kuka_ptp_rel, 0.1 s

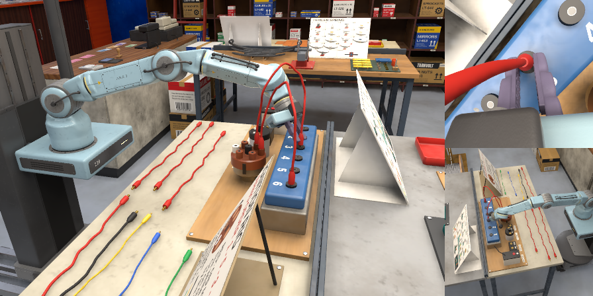R joints -10 69 -15 35 -38 56 45, 872 -4 142, 53 -44 -73, -64 -77 0, 14. Torso joints 438. Base. Camera 943 -998 575, -27 86 -43, 96 29 -3

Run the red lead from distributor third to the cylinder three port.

PTP_REL {A1 -0.04, A2 0.32, A3 -0.08, A4 0.17, A5 0.05, A6 -0.48, A7 0.46}
GRIP(0.0)
